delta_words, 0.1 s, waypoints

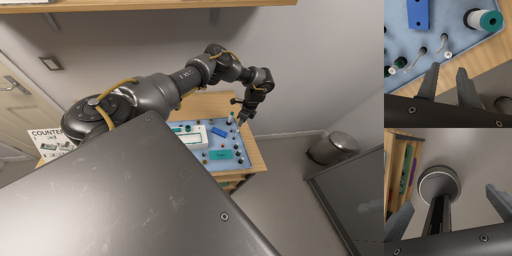R 408 340 -12, 0 100 0, 62 0 -78, 110. L 284 629 496, -1 100 0, 63 1 77, 27. Base. Head 52 54. Camera 733, 0 81 59, 100 0 0

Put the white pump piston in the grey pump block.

R left 1 tipaway 0 L left 1 down 39 away 1 tipaway 0 B500500500 E495500
